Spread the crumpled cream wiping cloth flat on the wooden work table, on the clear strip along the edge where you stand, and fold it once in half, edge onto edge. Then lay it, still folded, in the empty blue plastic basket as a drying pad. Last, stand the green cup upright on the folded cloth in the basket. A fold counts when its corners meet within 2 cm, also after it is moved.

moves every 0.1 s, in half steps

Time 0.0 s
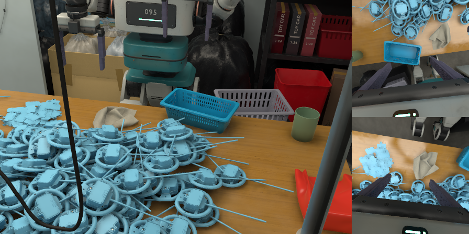C531 R424633549500600500599500484128e375576606 L511606555500600500401500516128e572553596

R500500500500500500486 L500500500500500500486
R504502501499504499500 L503506500
R513508504498512496472 L508518500496498502472
R526516507500526492500 L514528499493498502500
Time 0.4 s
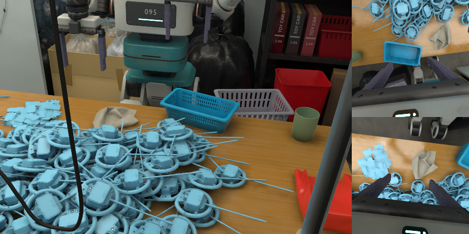C531 R426634550502600499597498477116e375577606 L512609555499600498401500515105e574554596

R540524510498540487460 L517534499493498502470
R547528511494548486481 L515536498494498503500
R550530511492550485485 L517538499494498503486
R550530511490552485500 L518538501493498502500
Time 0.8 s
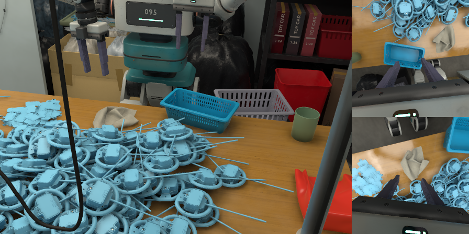C531 R436640552511599492582486445072e373578607 L515617555498600493401499514072e581557597

R550530511490554485486e492494512 L517538499493498502486e533526500
R550530511488554486500 L517536499493498502500e532530497
R548530509487552488486 L517536499493498502487
R547530511485552489500 L517536499493498502500
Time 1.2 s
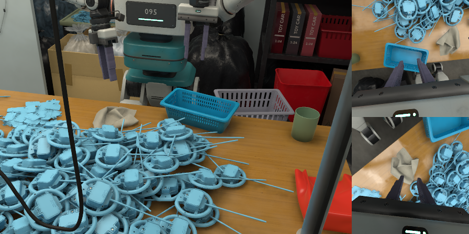C531 R447647554514596477553473420044e372576608 L519625555496599488401498513045e587563598

R546530510485554489487 L517538499493498502485
R546530510486554492500 L517538499493498502500
R544530508484554494500 L518536498493498502493
R543528510483554495500 L517536499493498502500
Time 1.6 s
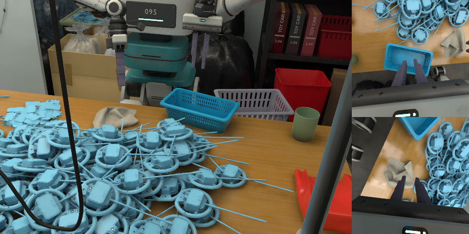C531 R457654556506592461516461409031e381572604 L523633554495598482401497511023e593568599

R541530511483554498500e591470467 L518538501494498503500
R541530511483554498500e608476463 L518538501494498503500
R540530510483554501500e618488464 L517536499493498502500e527532506
R531536507485554502500 L515532498493498502500e523534505
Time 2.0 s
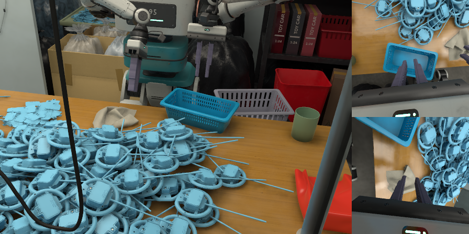C531 R465660559488586451481449416031e404567596 L527641554494597477401496510023e599574601

R523548502486554503500 L515530498493498502500e520530508
R508558488489550503500 L508520500
R491566478493542502500 L503508500
R482560475497528500500
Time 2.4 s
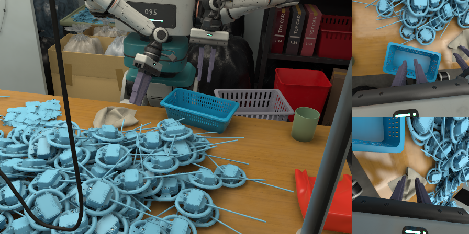C531 R466673556469582452456443431031e424574589 L528645554493596475401496509023e601578602

R484542479499516499500
R490524488500508500500
hold
hold
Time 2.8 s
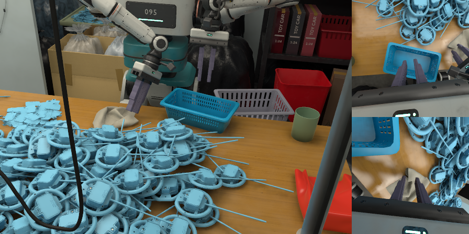C531 R464678553466582454452443434031e426579587 L528645554493597475401496509023e601578602

hold
R500498500499500499500
R499502499
R495508493
R492514488
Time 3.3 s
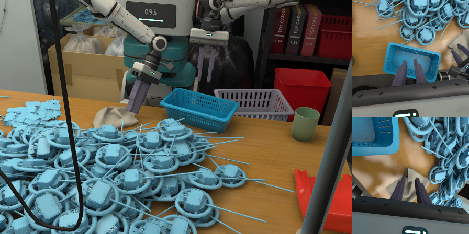C531 R464678553466582453452443434031e425579587 L528645554493597475401496509023e601578602

R491518486
R491516489500500500469
R495510493
hold
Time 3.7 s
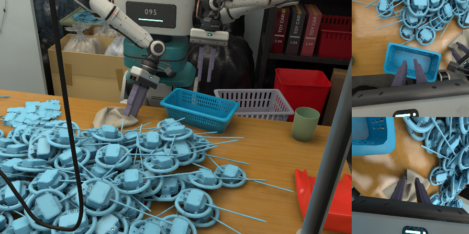C531 R462682550466582454452443434027e425581586 L528645554493597475401496509023e601578602

R500500500
hold
hold
R500496500 L496500502
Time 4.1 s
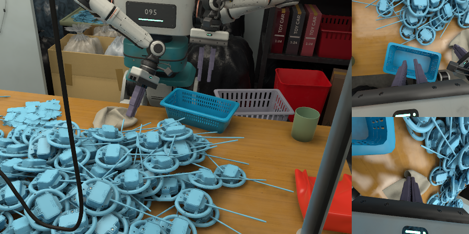C531 R462682550466582454452443434002e424581586 L528645554493597475401496509023e601578602

R500484497 L485504505
R500472492501500499500 L465510508500498500500
R501464487508496491500 L436518517500494500500
R501464484513492482500 L409522522500492500500
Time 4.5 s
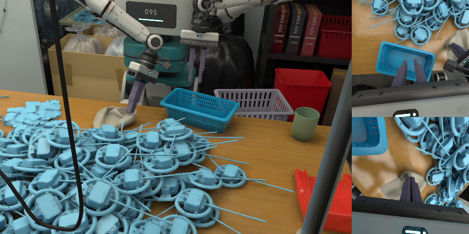C531 R462675548471585456451448431002e420578587 L518647557494597474400496506023e595574597

R502474483522486474500 L391526527500490500500e397444437
R505486486528482466500 L384530529499490501500e379448440
R507488487530480465500 L384530529499490501500e371460446
R507486487531478466500 L385532527501490501500e367474453
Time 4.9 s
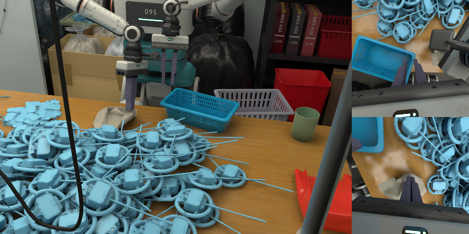C531 R463671545498596473452475416002e401580590 L493654563497596473400497499023e569563584

R505486488533476468500 L393544527501492501500e373492461
R504486490533476468500 L405556523500494503500e383508468
R504486490533476470500 L424568517500496503500e400522473
R502486491529476475500 L442576509e417530475
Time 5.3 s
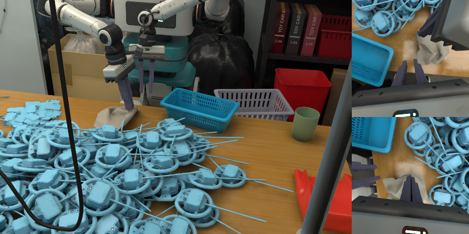C531 R464668543523597499465508407002e390591590 L474667568498597474400497494023e543564576

R503490494522482482500 L459580506500498503500
R503492497514488488500 L472576504
L482560502
L489538500
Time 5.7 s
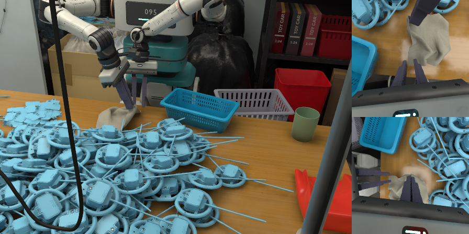C531 R465667542530595510473518405002e391596589 L469682569498597474400496493023e530572572

L494518500
hold
hold
L501500499
L502502491
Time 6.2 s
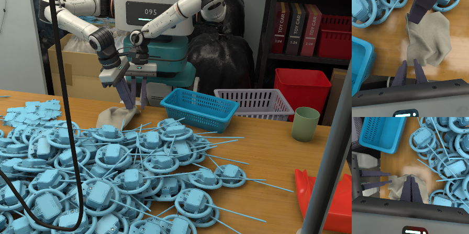C531 R465667542530595509473518405002e391596589 L468683569497597474400495493023e529574571

L505504486
L505510486
L505518488
L503520494
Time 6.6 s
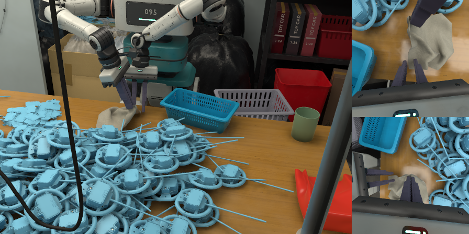C531 R465667542530595509473518405002e391596589 L469685566497597474400495493023e530575570

L501516499
L500510500
L500510500500500500478
hold
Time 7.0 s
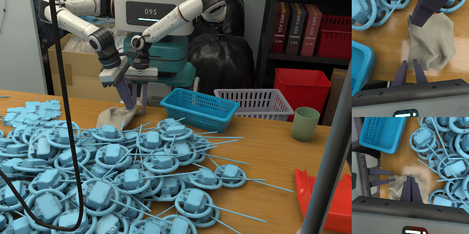C531 R465667542530595509473518405002e391596589 L469686566498596474400496493023e529576570

hold
hold
hold
hold
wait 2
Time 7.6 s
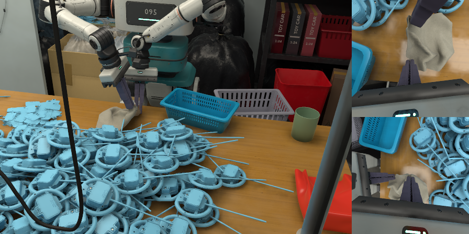C531 R465667542530595509473518405002e391596589 L469686565497596473400495494002e530576570

R493496499 L504502501500508497500
R486492498497500500500 L504492501500516497500e506488505
R476486500494502500500 L501474501499530499500e519476509
R467482500492502500500 L502456504497540497500
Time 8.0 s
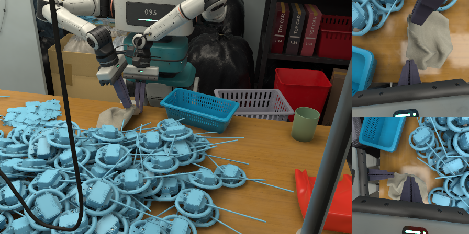C531 R462666542530595508473516405002e388595590 L469685566495596474400496502002e532574571

R462480497492502500500 L500448503497546497500
R459480497492502500500 L500448503497550497500
R459480497492502500500 L502446504499550499500
R457478499492504500500 L502446504497550500500
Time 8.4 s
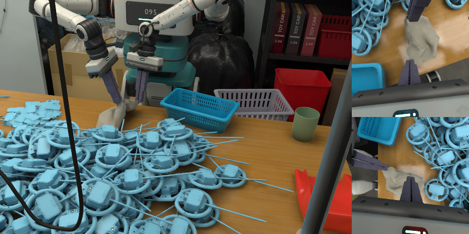C531 R453661542530595500471509405002e380592595 L470672566486596475409498541002e542568573

R458478502492504500500 L500448506497550500500e552484515
R461478507492502500500 L499448507497550500500
R464476524 L498448514500552500500
R466472542500498500500 L498452520501552501500
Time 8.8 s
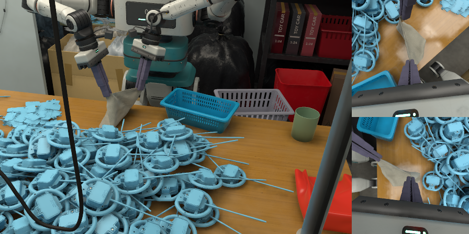C531 R445656543530595493469503405002e372590602 L469662568478595479427498569002e554567576

R471470563506496500500e462480544 L497456527506552503500
R475470580508494500500e464482545 L497460533509552502500
R478470589511492500500 L496462534510550504500
R480470593514492499500 L497464535511548502500
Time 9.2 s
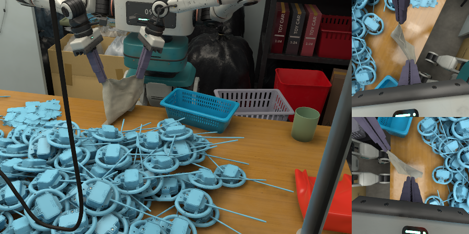C531 R438649560530595498472507404002e363587613 L469651575470595496463492593002e563571575

R481470594514494499500 L497464535513548501500
R481470594514494499500 L499464537513548501500e498516490
R481470594514492499500 L499464537511548500500
R481468594514492499500 L500464535510548498500
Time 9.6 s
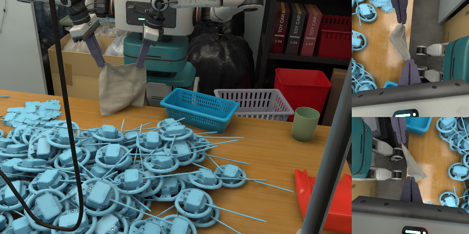C531 R434642580531595508477516404002e356587623 L468643583471595515498484599002e563575573

R481470591514494499500 L500466535511546497500
R483470586513494498500e479500546 L500468533511542497500
R487478567510494498500e486498536 L501476525508532497500
R490486543508496500500 L502484515504522498500
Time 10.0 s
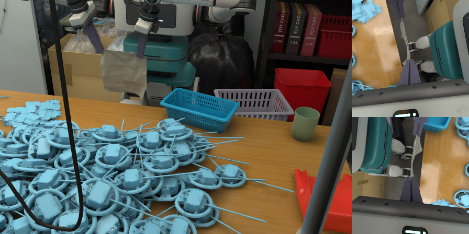C531 R431637597531594516481522405002e352587633 L469637589479594529525477594002e557577571

R495494520 L502492507
R497498506 L501498501501504499500
hold
hold
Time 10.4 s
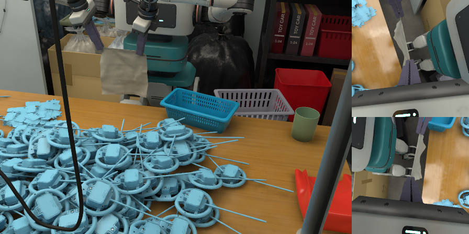C531 R430635601531593519482525405002e351587634 L468635591482593532532475591002e556577570

hold
R499516499 L504518498
R498534496 L501536496499498499500e503510497
R495548479500496500500 L499548483499496499500e501514496
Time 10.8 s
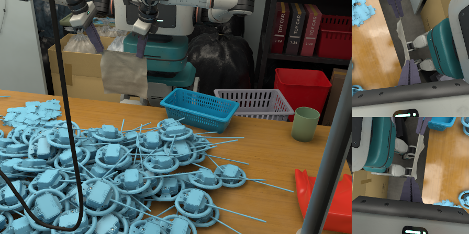C531 R430638601531593519482525405002e351589634 L469637591482593532532475591002e556578570

R491552459499492501500 L497552468500492500500e501520493
R489544435499490501500 L495544449500488500500
R486536421499488501500 L493536437499486499500
R486542418497490503500e521502454 L492542430496488499500
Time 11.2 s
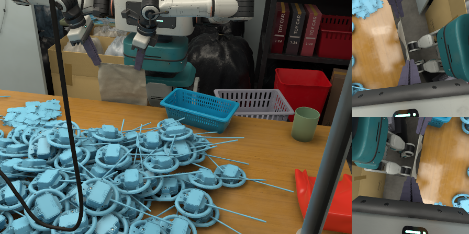C531 R428648588530593521489525404002e353592626 L467648581480593530525475594002e555583568

R484552420494496503500 L492554430494492500500
R486560424492500503500 L493562428492494500500
R486568427490500502500 L492566427489496500500e485528489
R486570427490502502500 L492570427489498500500e481524491
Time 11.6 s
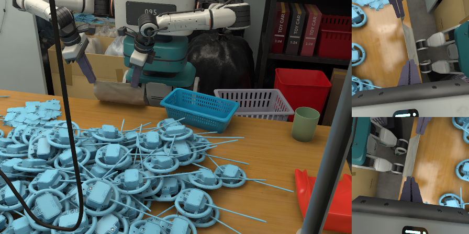C531 R425660572529594518490521403002e357595618 L465660566478594525521479595002e553590565

R486570427490502502500 L492570427489498500500
R486568430489502503500 L493566428489496500500
R487562431489502503500 L492562430489496500500
R488554437486504503500 L492554435487496502500
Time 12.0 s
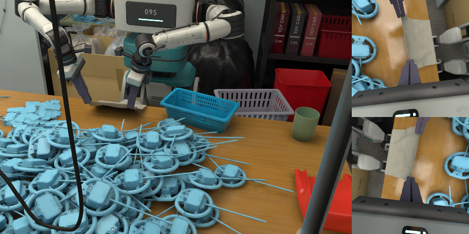C531 R423674558528595511488515402002e361600611 L462674551477595519520486597002e548597563

R489548441486504503500 L493548439485494502500
R489540447486504503500 L496540445485494502500
R490534449486504503500 L497534448486496501500e490510499
R490530455487502502500 L495528455487496502500e486504498
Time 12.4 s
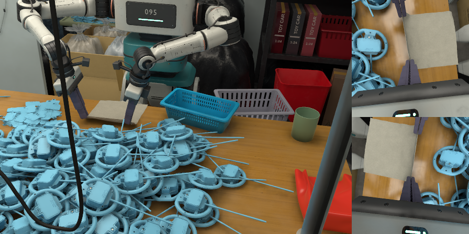C531 R422682548527596502486506401002e363604608 L461682541475596511517494598002e545601562

R492526465489502503510 L497524465489496500510
R493514475493502502508 L500514473492498500508
R495506482496502502515 L502506480497498500514
R495502485499500501500 L501500482
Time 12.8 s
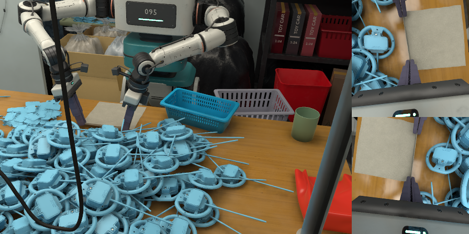C531 R420686541526596496484500401003e364606606 L460686534474596505516500599008e543603562

R497498483500500500515 L499496483499500499510
R499486486500500500500 L497486486
R500474494 L497472494500500500509
R502458513499500501500e492470512 L502458513
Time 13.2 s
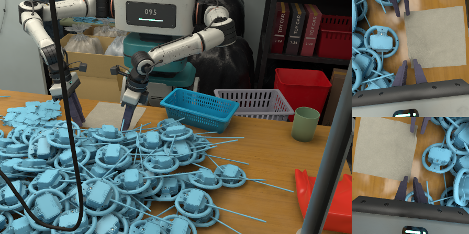C531 R420683538526597496484500401018e366605605 L459683532474597505516500599021e542602562

R506450535500500503500e485466519 L508452535499498499500
R514462565502500507500e477470531 L514464565498500493500
R519484588502500510503 L518484587497500489500
R522498600502500513500 L519496600498500487500e510460510
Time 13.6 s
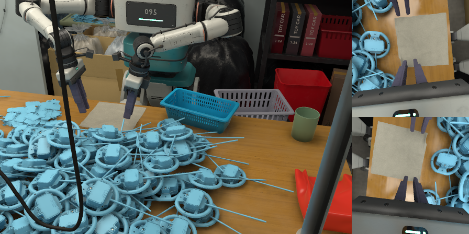C531 R422675551521598496484500401018e361598611 L462675545479598503516501599021e547594564

R522498602502500513500 L520498603498500487500e502460510
R522500602505500513500 L520500605501500487500e495464509
R521502601505500513500 L520502603501500487500
R522512594503500511500 L518512593501500487500
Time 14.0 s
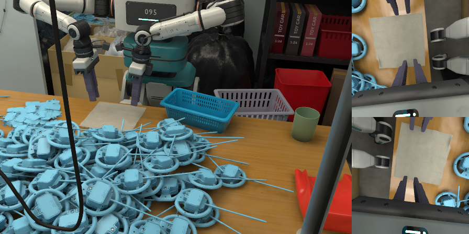C531 R427675573511599497484499401021e358595616 L466675567488599501515501599021e546585566

R519524580503500508500 L516524580500500489500
R510530551503498506500 L509530549
R505530521 L504528520
R502518504 L500518506e493504499
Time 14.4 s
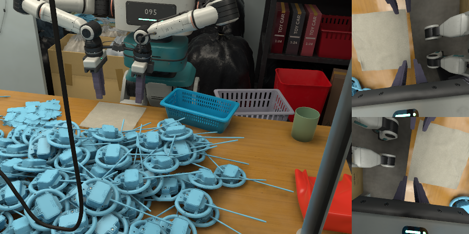C531 R430681585507600498485499401021e358596616 L469681579493600501515501599021e542586565

R500506500
hold
hold
hold
hold
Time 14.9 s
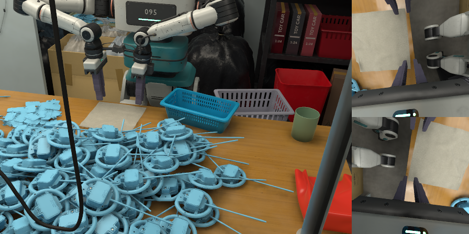C531 R430682585507600499485500401021e358597615 L468682579492600501515500599021e542585566

R506506500497504500500 L504506496499504499500
R510512501496506502500 L508512491496506499500
R511518500496506502500e511498485 L511520491494506500500
R510524498496508502500 L510524493496506502500
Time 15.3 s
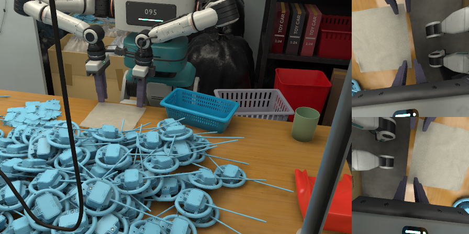C531 R432685585506600496480497402021e360597613 L470685577493600498519503598021e542586565

R506524500 L504524496
R501520501 L501520499
L500512500
R499508501501500499479 L500508500500500500479
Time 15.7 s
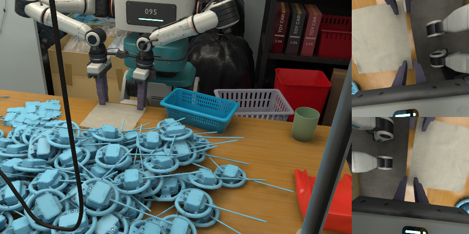C531 R432687585505600494479496402021e361598612 L470687577492600498520504598021e542588565

R500508500501500499500
hold
R500508503
hold
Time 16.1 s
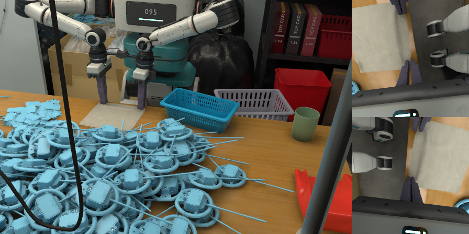C531 R433687585506600494479495402002e361598612 L470687577492600497521505598002e542588565

hold
L503510503
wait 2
R497496500 L501498499
R495480493 L500482492
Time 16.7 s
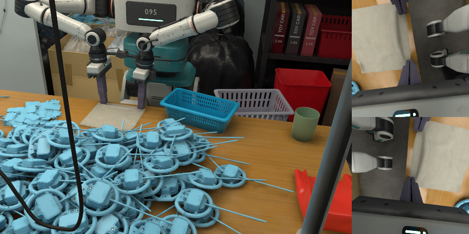C531 R432687585506600495479496402002e360598612 L470687577492600498521504598002e542588565

R493456478 L496456477
R492438465500498500500 L493436466
R487438447 L488438451501498499500e506476508
R483448433503498500500 L483448436e496484504
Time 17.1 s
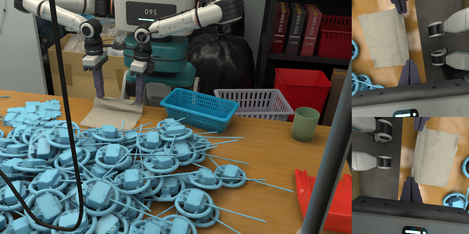C531 R431677579506600495480496402002e360594614 L469677571492600498520504598002e545584566

R480464424 L482466426503498500500e490500499
R480482419501498501500 L481484420
R480508419501498501500 L481508423501498499500
R479528423500498500500e522514471 L482526429
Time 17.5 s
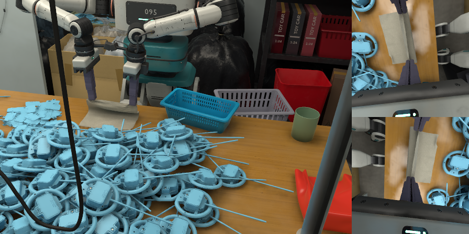C531 R426671560506600498481499402002e364593609 L464671553493600501519501598002e541586565

R482540434500498500500e520520472 L483540436500498500500
R485544445e522520474 L487544444
R490546458 L490544458
R492542471500500500500 L493542472
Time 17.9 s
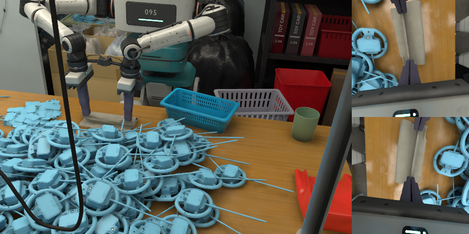C531 R423680548507600499482500402002e369597603 L461680541493600501518500598002e535594563

R494534480 L496534480
R495528485500500500510 L497526483500500500510
R497514489499498501507 L497514489500498500507
R497504489499500501515 L497506492500498500515
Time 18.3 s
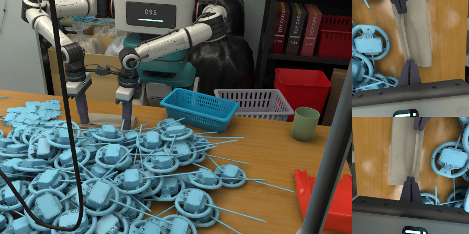C531 R422686544507600499483500402007e371601601 L460686537493600501517500598012e533599563

R498498490 L497500489
R498498487500500500510 L498496487500500500510
R498492487 L498490487
R500484489500500500522 L498484490500500500516e493488502
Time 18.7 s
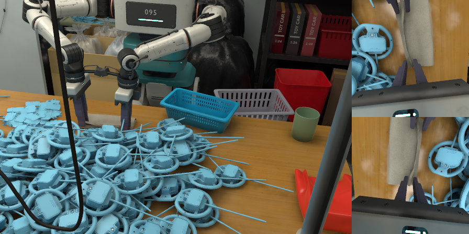C531 R422685541507600499483500402022e372601600 L460685534493600501517500599022e531599563

R500478494 L498480496
R500480503 L500480500
R500488503 L500488503
hold
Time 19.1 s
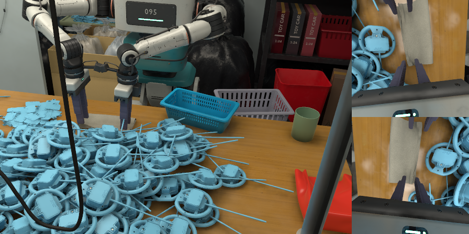C531 R421681541507600499482500402029e372599600 L460681534493600501517500599029e531597563

R500500500
hold
R500502500
R498506496503498500500 L499506499503500500500
R498514493507496498503 L497514497506498500500
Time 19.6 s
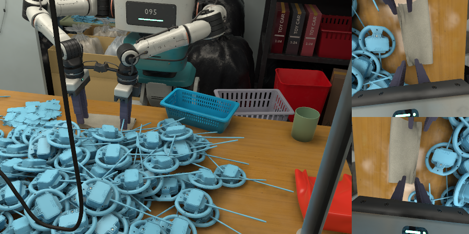C531 R421682541507600500483501401029e372599600 L460682534493600502517499599029e531597563

R498522490507494498500 L496522496507496498500
R498526490504496498500 L497526497507496498500
R500524494503498500500 L499524499
R500520500503498500490 L500520500500500500492
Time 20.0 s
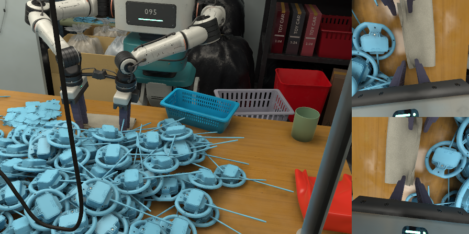C531 R421687539508600504486505401032e375603597 L459687534494600507515494599029e528602563

R499510501500500500500 L500512500
R500510503500500500480 L500510503500500500483
R500510506 L500510506
R500510508500500500476 L502510507500500500476
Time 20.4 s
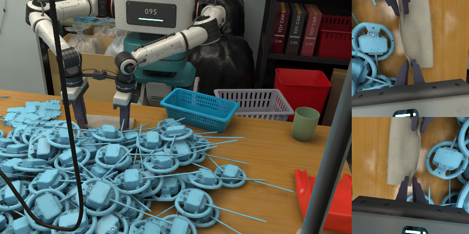C531 R421687539507600504486505401014e375603597 L459687534494600506515495599014e528602563

R499510510 L502510507
R499510513 L503510511
R499510516 L505510515
R499510516 L505510515
